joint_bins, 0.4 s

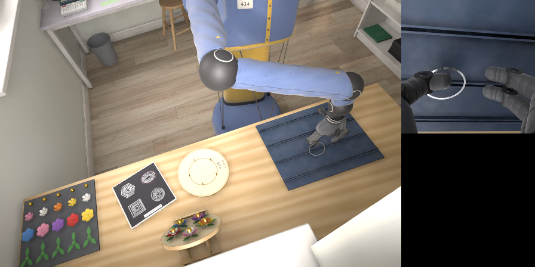R joints 95 1 -108 95 -69 4 81, 656 219 810, -1 5 -100, -23 97 5, 47, tips 0 -35 158, 15 34 160, -15 34 160. Torso joints 661. Base. Camera 1193 -225 1848, -53 -7 -84, 7 99 -13

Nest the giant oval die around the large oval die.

132 129 128 126 125 132 124 100 128 123 135 128 134 136 128 133 136 128 128 128 128
